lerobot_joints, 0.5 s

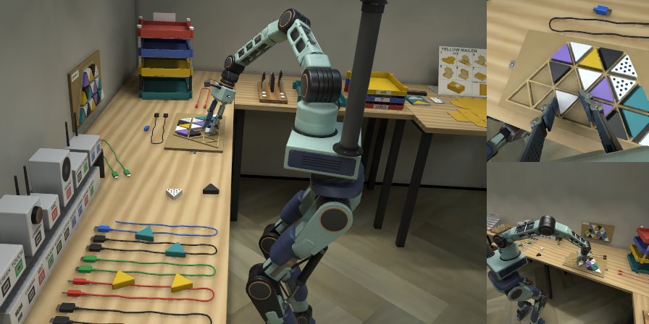R joints 69 65 32 77 -9 45 -90, 488 -380 45, 27 26 -93, 68 -73 0, 52. Torso joints 360. Base. Camera -25 1461 788, 17 -89 -43, -97 -22 7
{"j1.pos": 69.2, "j2.pos": 64.7, "j3.pos": 32.1, "j4.pos": 77.3, "j5.pos": -9.5, "j6.pos": 45.3, "j7.pos": -89.7, "grip.pos": 37, "t1.pos": 360.5, "forward.pos": 0.0, "left.pos": 0.0, "turn_left.pos": 0.0}

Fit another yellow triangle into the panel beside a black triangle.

{"j1.pos": 67.8, "j2.pos": 53.0, "j3.pos": 32.2, "j4.pos": 88.7, "j5.pos": -8.6, "j6.pos": 42.5, "j7.pos": -83.6, "grip.pos": 46, "t1.pos": 360.5, "forward.pos": 0.0, "left.pos": 0.0, "turn_left.pos": 0.0}
